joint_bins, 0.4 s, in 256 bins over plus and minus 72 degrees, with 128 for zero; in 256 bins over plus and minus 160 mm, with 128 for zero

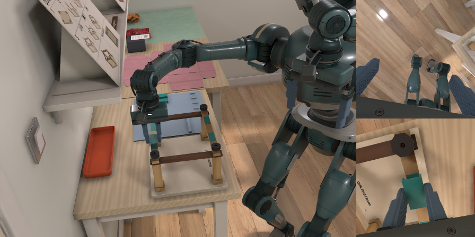R joints 95 32 -85 63 90 -99 -24, 587 -242 169, 0 0 -100, 82 -58 0, 27. L joints 144 33 -119 78 -48 104 -141, 450 214 398, 0 0 -100, 0 -100 0, 110. Torso joints 334. Base. Camera 1086 547 840, -51 -66 -55, -76 65 -8

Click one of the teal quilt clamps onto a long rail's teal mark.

126 128 128 129 127 130 128 0 128 128 128 128 128 128 128 255 128 128 128 128
